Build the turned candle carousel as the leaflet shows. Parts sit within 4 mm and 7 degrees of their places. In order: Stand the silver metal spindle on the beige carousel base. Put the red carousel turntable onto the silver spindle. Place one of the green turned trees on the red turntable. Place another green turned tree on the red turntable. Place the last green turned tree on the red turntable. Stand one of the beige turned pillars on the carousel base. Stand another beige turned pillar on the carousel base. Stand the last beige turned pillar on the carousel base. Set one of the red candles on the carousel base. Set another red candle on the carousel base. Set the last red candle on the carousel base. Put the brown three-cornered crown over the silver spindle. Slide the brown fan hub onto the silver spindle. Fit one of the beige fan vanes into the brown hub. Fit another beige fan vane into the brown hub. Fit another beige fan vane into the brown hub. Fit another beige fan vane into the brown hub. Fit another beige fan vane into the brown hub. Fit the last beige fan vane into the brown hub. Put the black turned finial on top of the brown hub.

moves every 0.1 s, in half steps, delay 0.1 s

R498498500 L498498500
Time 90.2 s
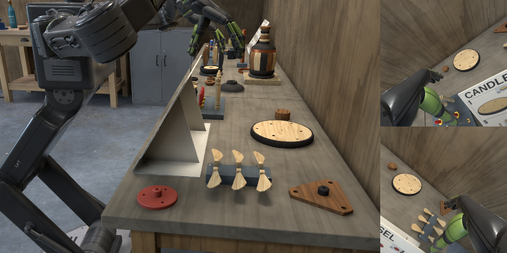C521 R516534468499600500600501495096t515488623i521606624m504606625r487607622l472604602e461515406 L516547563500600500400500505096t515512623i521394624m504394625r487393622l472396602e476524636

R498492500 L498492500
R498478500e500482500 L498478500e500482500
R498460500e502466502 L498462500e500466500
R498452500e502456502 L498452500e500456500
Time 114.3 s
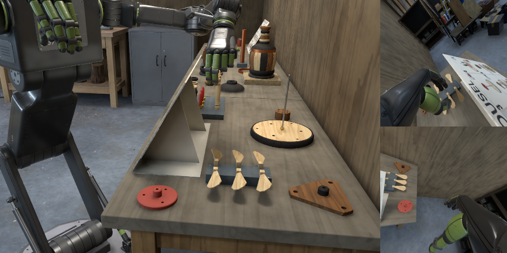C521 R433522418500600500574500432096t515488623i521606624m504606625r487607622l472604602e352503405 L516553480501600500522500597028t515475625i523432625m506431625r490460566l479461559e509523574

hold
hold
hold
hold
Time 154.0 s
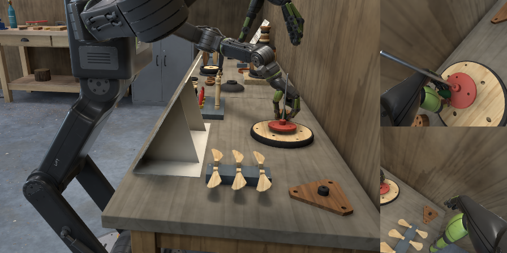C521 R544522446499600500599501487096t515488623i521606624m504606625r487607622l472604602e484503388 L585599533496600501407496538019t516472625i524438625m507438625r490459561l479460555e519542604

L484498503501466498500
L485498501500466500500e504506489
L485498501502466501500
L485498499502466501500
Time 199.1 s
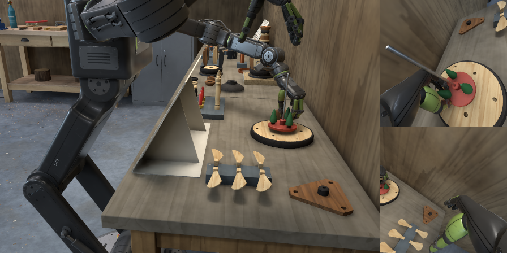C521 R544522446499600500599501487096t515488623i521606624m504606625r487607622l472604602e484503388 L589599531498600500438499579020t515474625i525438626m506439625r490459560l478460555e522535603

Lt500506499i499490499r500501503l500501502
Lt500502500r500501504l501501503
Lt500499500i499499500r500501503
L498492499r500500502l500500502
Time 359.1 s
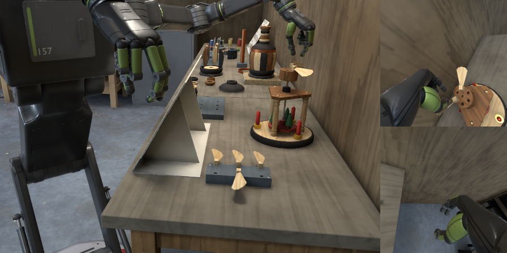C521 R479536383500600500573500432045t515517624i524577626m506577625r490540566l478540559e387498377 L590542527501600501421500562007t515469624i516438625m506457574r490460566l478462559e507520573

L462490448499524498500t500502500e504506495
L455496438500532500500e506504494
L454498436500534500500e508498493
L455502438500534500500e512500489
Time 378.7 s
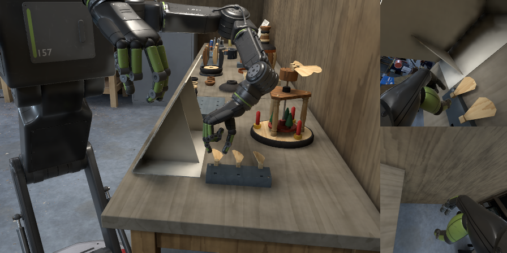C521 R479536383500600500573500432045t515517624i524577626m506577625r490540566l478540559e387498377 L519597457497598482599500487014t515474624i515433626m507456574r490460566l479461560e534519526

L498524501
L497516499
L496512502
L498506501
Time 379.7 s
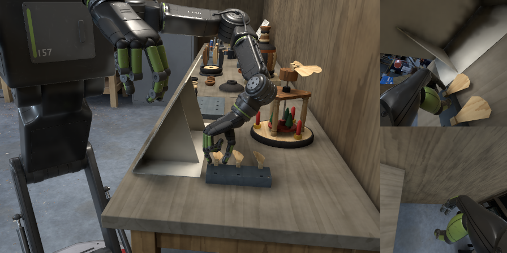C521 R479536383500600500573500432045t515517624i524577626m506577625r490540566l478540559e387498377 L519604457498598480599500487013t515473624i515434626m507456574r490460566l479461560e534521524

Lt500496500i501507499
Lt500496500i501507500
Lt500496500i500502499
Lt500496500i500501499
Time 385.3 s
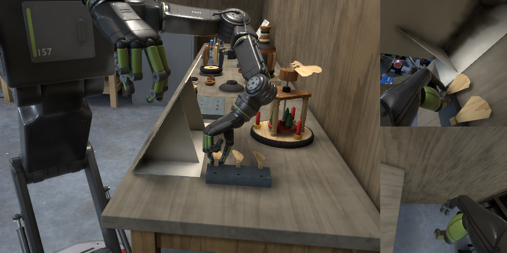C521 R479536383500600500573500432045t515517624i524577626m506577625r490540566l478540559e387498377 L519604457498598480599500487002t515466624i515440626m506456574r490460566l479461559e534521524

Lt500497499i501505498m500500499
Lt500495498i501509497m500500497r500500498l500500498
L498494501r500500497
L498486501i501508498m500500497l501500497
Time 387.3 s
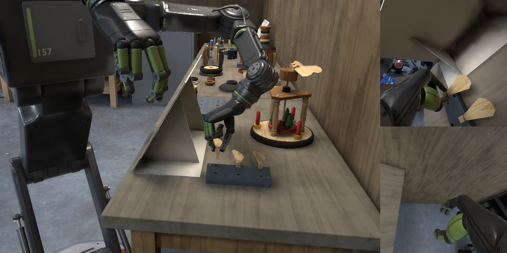C521 R479536383500600500573500432045t515517624i524577626m506577625r490540566l478540559e387498377 L519595457498598481599500488001t515465624i516443626m506456567r490459560l479460554e533518528

L511420519500476500500
L521416530500470500500
L527420537500466500500
L533428544501464502500
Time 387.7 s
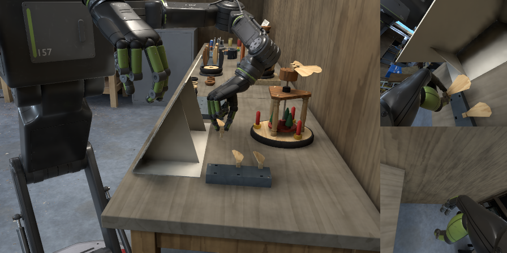C521 R479536383500600500573500432045t515517624i524577626m506577625r490540566l478540559e387498377 L522579461502598481600499505001t515465624i516443626m506456567r490459560l479460554e531514539

L536438544501464502500
L539446547502464499500
L538452548502464499500
L539456550500464500500
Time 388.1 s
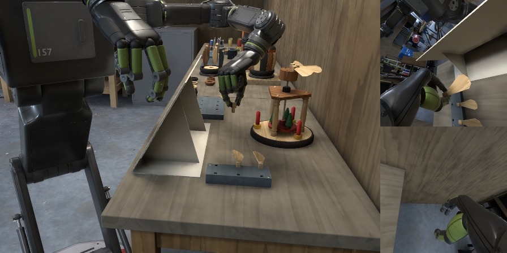C521 R479536383500600500573500432045t515517624i524577626m506577625r490540566l478540559e387498377 L531566471506598482595500532001t515465624i516443626m506456567r490459560l479460554e524513553

L539460550500466500500
L539464550502464499500
L540466549503464501500
L541468550500466500500
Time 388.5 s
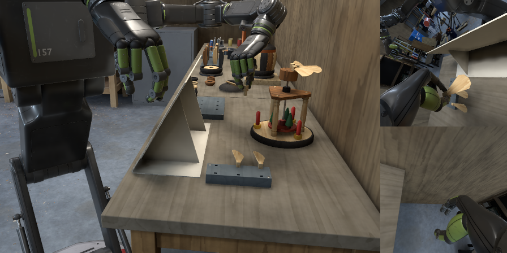C521 R479536383500600500573500432045t515517624i524577626m506577625r490540566l478540559e387498377 L540557482511598485582500557001t515465624i516443626m506456567r490459560l479460554e517515563

L542470552500466500500
L543470554502464499500e477510524
L544472556502464499500e479512520
L545474557500464500500e484510516
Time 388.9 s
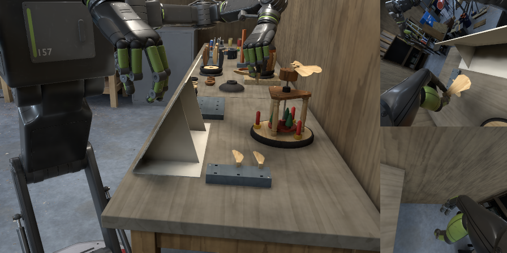C521 R479536383500600500573500432045t515517624i524577626m506577625r490540566l478540559e387498377 L550551494514598489564500577001t515465624i516443626m506456567r490459560l479460554e512516569

L548474558500464500500e488508511
L551476559502464499500
L553476564502464499500
L556478569500466500500
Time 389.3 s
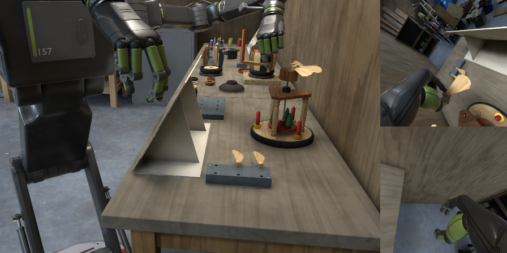C521 R479536383500600500573500432045t515517624i524577626m506577625r490540566l478540559e387498377 L561546507516598493541500591001t515465624i516443626m506456567r490459560l479460554e508518572

L557478571500468500500
L552482562502474499500
L540490549502480499500
L522506527
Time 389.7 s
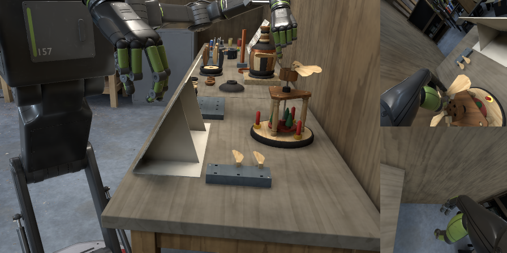C521 R479536383500600500573500432045t515517624i524577626m506577625r490540566l478540559e387498377 L574542522517599497518500598001t515465624i516443626m506456567r490459560l479460554e508517572

L505520509
L496516502
L496504500
hold
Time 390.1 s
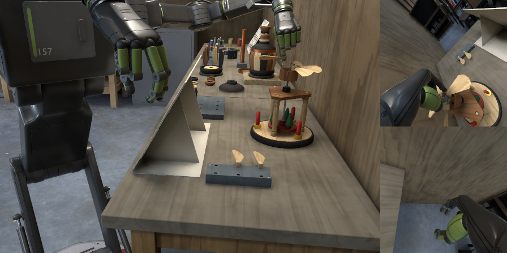C521 R479536383500600500573500432045t515517624i524577626m506577625r490540566l478540559e387498377 L577545525517599498514500599001t515465624i516443626m506456567r490459560l479460554e508517572

hold
L497498499
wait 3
Lt502494498i501505498m500500499r499499499l500500499
hold
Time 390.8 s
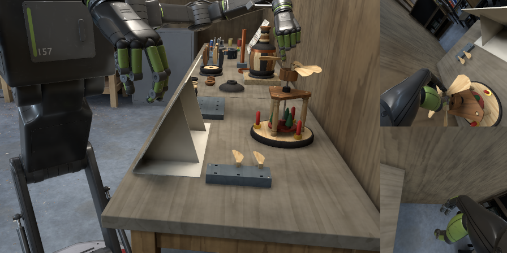C521 R479536383500600500573500432045t515517624i524577626m506577625r490540566l478540559e387498377 L577545525517598498514500599001t515465624i516443626m506456567r490459560l479460554e508517573

L496496500500498500500
L496500500501498502500
L498502501500500504500
L497506499
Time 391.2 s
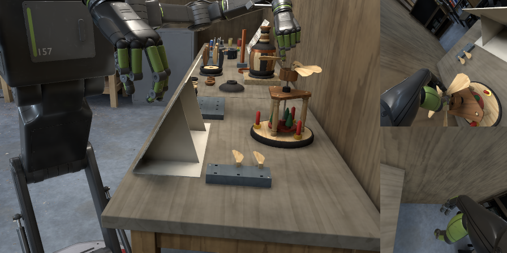C521 R479536383500600500573500432045t515517624i524577626m506577625r490540566l478540559e387498377 L577545525517599498513499599001t516465624i516442625m506456566r490458559l478460553e508517573

L497508499
L496508502
L498506501
L497504499500500500500
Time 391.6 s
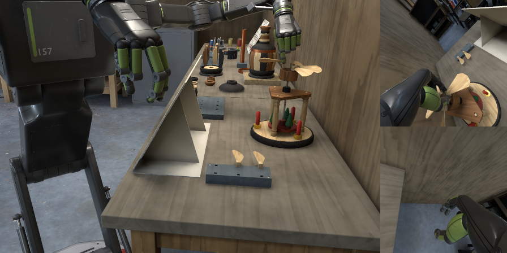C521 R479536383500600500573500432045t515517624i524577626m506577625r490540566l478540559e387498377 L577547525515599498514500599001t516465624i516442625m506456566r490458559l478460553e508517572

L497504499
L496502500
hold
hold
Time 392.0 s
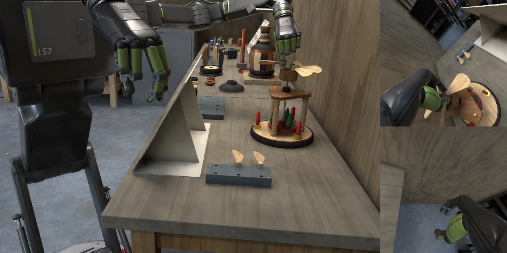C521 R479536383500600500573500432045t515517624i524577626m506577625r490540566l478540559e387498377 L577549525515599498514500599001t516465624i516442625m506456566r490458559l478460553e508517572

hold
L498502501
L498506501
L496508500
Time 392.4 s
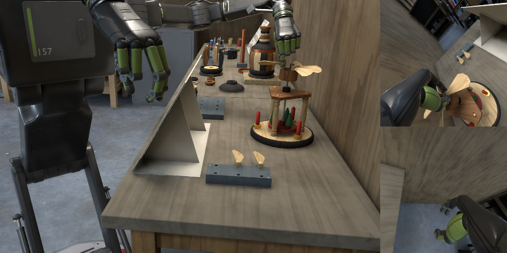C521 R479536383500600500573500432045t515517624i524577626m506577625r490540566l478540559e387498377 L577550525515599498514500599001t516465624i516442625m506456566r490458559l478460553e508517573

L496506500
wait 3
L496498502t500497499i500503499
Lt500499500i500501500
Lt500502500i500498500
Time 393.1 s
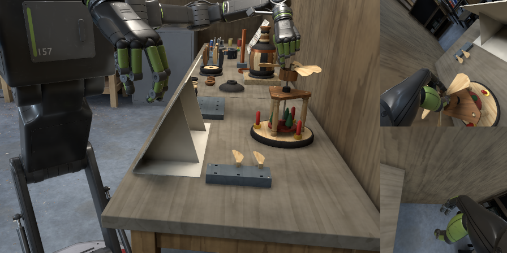C521 R479536383500600500573500432045t515517624i524577626m506577625r490540566l478540559e387498377 L577551525515599498514500599001t516465624i516442625m506456566r490458559l478460553e508518573

hold
L494492501
L491486500
L490476499i500498500m500500501r500500501l500500501
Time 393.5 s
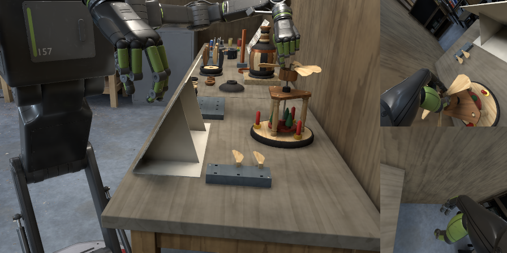C521 R479536383500600500573500432045t515517624i524577626m506577625r490540566l478540559e387498377 L577550525515599498514500599004t516467624i516440625m506456566r490458559l478460553e507518573

L492468493m500501503r500502503l500501502
L493464488t499500500i499499500m500501505r500502504l501502503
L494464485t499501500m500500505l501502503
L494474489m500500505r500501503l501501503
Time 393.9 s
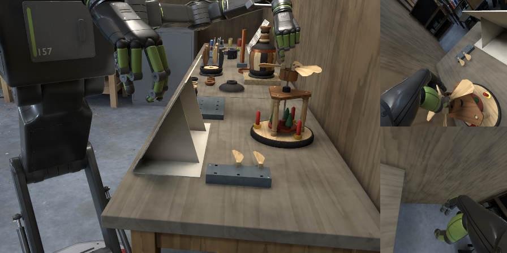C521 R479536383500600500573500432045t515517624i524577626m506577625r490540566l478540559e387498377 L576544523515599498514500599004t516467624i516439625m506457570r490460562l479461556e508517573

Lm500500502r500500502
Lm500500502r500500502
Lt500500501l500499501
L495498498t500506501i500494500r500500502
L488500486500504500500l500499501
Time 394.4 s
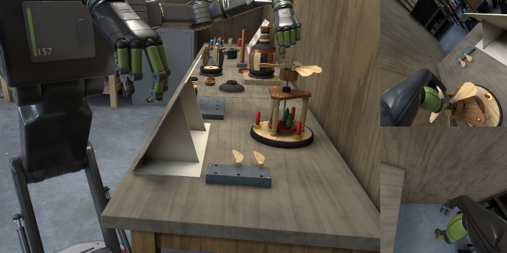C521 R479536383500600500573500432045t515517624i524577626m506577625r490540566l478540559e387498377 L575542523515599498514500599005t515468624i515439625m506457574r490460565l479461559e509517572

L479504470500512500500t500505500e503504496
L466508450500520500500e506504494
L456512433499528498500e509504491
L451516427499534498500
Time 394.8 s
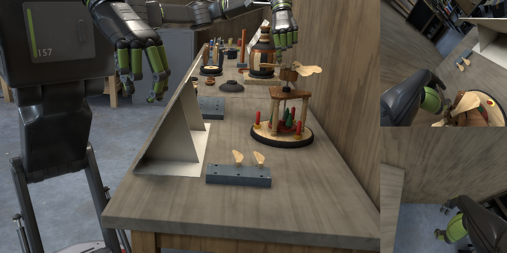C521 R479536383500600500573500432045t515517624i524577626m506577625r490540566l478540559e387499377 L570544514515599497524500597014t515474625i516433625m506457574r490460566l479461559e509517571

L452518428499536498500
L455522434500536500500
L457520434498536501500
L460520440497536499500
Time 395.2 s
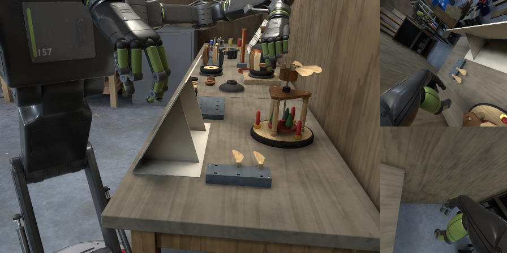C521 R479536383500600500573500432045t515517624i524577626m506577625r490540566l478540559e387498377 L561549498514599493549499587014t515474625i515433625m506457574r490460566l479461559e513516568

L459522442499538498500
L460524444499538498500
L463526445497536499500
L464526447498536501500
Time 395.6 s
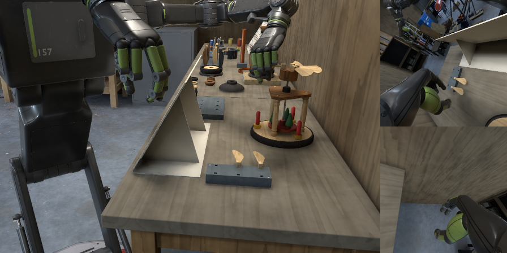C521 R479536383500600500573500432045t515517624i524577626m506577625r490540566l478540559e387498377 L553555485512599489572499569014t515474625i515433625m506457574r490460566l479461559e518514562

L465528449500536500500
L466532450499536498500
L465536449497538499500
L466538450498536501500
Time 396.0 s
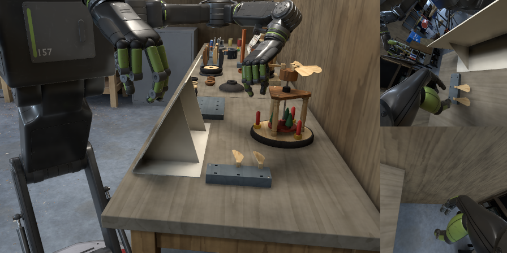C521 R479536383500600500573500432045t515517624i524577626m506577625r490540566l478540559e387498377 L546562474509598485588499547014t515474625i515433625m506457574r490460566l479461559e524513553

L469542451498536501500
L470548453499536498500e525498438
L471556455499536498500e523502435
L472564458497536499500e521506434
